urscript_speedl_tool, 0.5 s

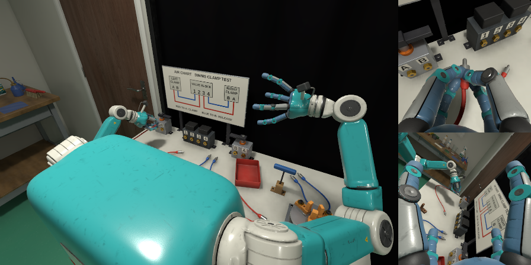R 186 269 571, -87 7 48, 49 14 86, 126, tips 0 -73 123, 72 0 123, 0 72 123, -72 0 123. L -253 566 949, 68 58 44, 73 -58 -37, 4, tips 0 2 120, 5 0 123, 0 -15 121, -15 0 122. Base. Camera 719, -2 55 83, 100 4 0

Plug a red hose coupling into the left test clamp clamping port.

speedl(in_tool([0.000, 0.000, 0.000, 0.00, 0.00, 0.00]), a=5) # right
rq_move(0) # right
set_thumb([0.000, 0.000, 0.000]) # right
set_index([0.000, 0.000, 0.000]) # right
set_middle([0.000, 0.000, 0.000]) # right
set_ring([0.000, 0.000, 0.000]) # right
speedl(in_tool([0.025, -0.217, -0.008, 0.44, 0.48, -0.46]), a=5) # left
rq_move(255) # left
set_thumb([0.000, -0.002, -0.003]) # left
set_index([-0.004, 0.000, -0.006]) # left
set_middle([0.000, 0.001, -0.003]) # left
set_ring([0.002, 0.000, -0.004]) # left
set_base([0.000, 0.000, 0.000])
